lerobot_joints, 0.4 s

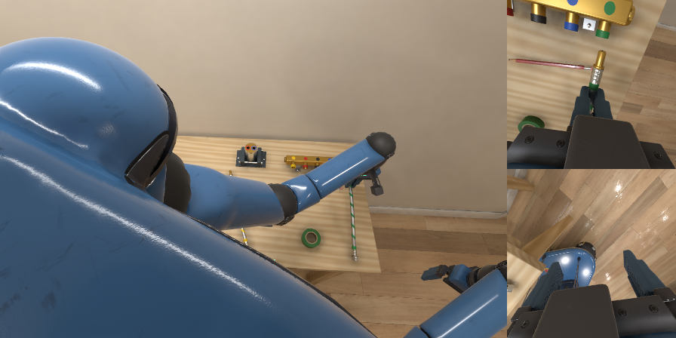R joints 15 9 99 0 -108 -15, 473 -321 82, 0 0 -100, 0 -100 0, 94. L joints -19 29 70 -1 -99 59, 582 48 88, 1 1 -100, 65 -76 0, 10. Torso joints 751. Base. Head 42 60. Camera 80 44 840, 37 33 -87, 67 -75 0
{"right_j1.pos": 15.0, "right_j2.pos": 9.0, "right_j3.pos": 98.9, "right_j4.pos": 0.0, "right_j5.pos": -107.9, "right_j6.pos": -15.0, "right_grip.pos": 100, "left_j1.pos": -18.9, "left_j2.pos": 29.1, "left_j3.pos": 70.3, "left_j4.pos": -0.9, "left_j5.pos": -99.2, "left_j6.pos": 58.9, "left_grip.pos": 11, "t1.pos": 751.0, "forward.pos": 0.0, "left.pos": 0.0, "turn_left.pos": 0.0, "pan.pos": 41.8, "tilt.pos": 60.1}

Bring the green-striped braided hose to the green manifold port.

{"right_j1.pos": 15.0, "right_j2.pos": 9.0, "right_j3.pos": 99.0, "right_j4.pos": 0.0, "right_j5.pos": -108.0, "right_j6.pos": -15.0, "right_grip.pos": 100, "left_j1.pos": -18.9, "left_j2.pos": 29.0, "left_j3.pos": 69.0, "left_j4.pos": -0.9, "left_j5.pos": -97.7, "left_j6.pos": 59.0, "left_grip.pos": 0, "t1.pos": 751.0, "forward.pos": -0.1, "left.pos": 0.0, "turn_left.pos": 0.0, "pan.pos": 41.7, "tilt.pos": 60.1}
